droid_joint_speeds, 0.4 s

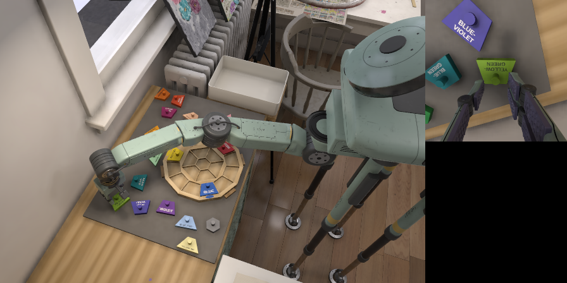R joints -2 101 -95 39 -88 93 -106, 905 231 68, 13 -9 -99, 55 83 0, 38. Torso joints 591. Base. Camera 492 725 1172, 8 -57 -82, -99 -16 2

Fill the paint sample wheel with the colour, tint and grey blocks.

[0.01, -0.02, -0.01, 0.01, -0.01, -0.02, 0.01, 0.69, 0.000, 0.000, 0.000, 0.000]
